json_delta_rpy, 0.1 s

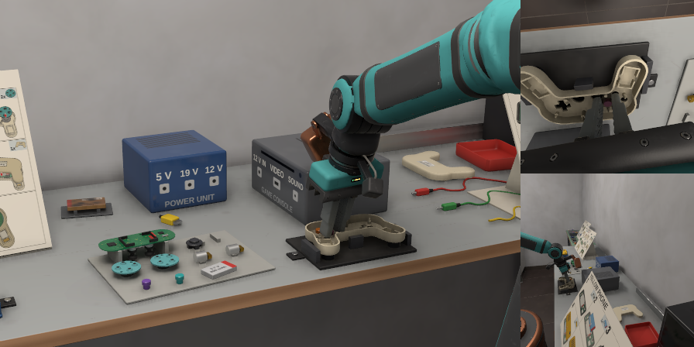R 508 -16 37, 27 5 -96, -17 99 0, 15. Camera -591 572 542, 87 -37 -32, -39 -92 1

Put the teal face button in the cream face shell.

{"arm": {"position": {"x": 0.3, "y": -0.1, "z": 3.0}}}
